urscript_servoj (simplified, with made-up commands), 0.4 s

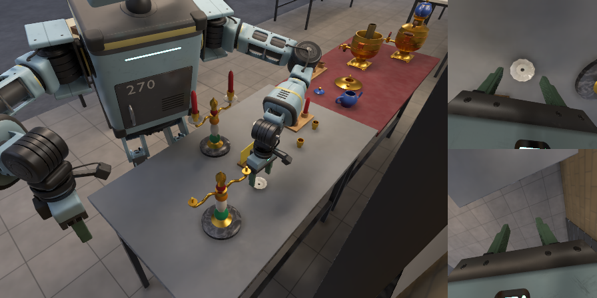R joints 103 55 -74 99 -92 101 -55, 497 -322 1042, 1 -1 -100, 99 14 1, 54. L joints 95 47 -107 109 72 -68 -100, 416 229 807, 0 0 -100, 24 -97 0, 77. Torso joints 466. Base. Camera 932 -219 1565, -64 37 -68, 50 87 0
right: servoj([1.7902, 0.9566, -1.2932, 1.7325, -1.6140, 1.7683, -0.9515])
right: rq_move(129)
left: servoj([1.6640, 0.8215, -1.8730, 1.8992, 1.2503, -1.1874, -1.7375])
left: rq_move(77)
set_torso([0.466])
set_base([0.000, 0.000, 0.0000])

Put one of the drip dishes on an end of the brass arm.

right: servoj([1.7918, 0.9568, -1.2923, 1.7333, -1.6135, 1.7694, -0.9508])
left: servoj([1.6248, 0.7899, -1.9108, 1.8405, 1.2129, -1.1237, -1.7359])
